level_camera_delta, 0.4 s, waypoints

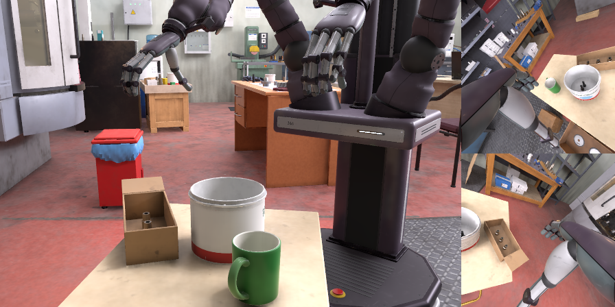R -168 91 1000, 1 100 -4, -69 -3 -72, 114, tips 15 -43 125, 21 125 131, 4 125 131, -13 125 126, -30 125 108. L 182 56 770, 0 100 0, 64 0 77, 114, tips 15 24 137, 21 -109 141, 4 -109 140, -13 -110 136, -28 -111 118. Camera 389, 0 24 97, 100 0 0

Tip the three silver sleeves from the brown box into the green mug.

R484617383470543501500t500504503i500499500m500499501r500499500l501500500 L642500471500500500500
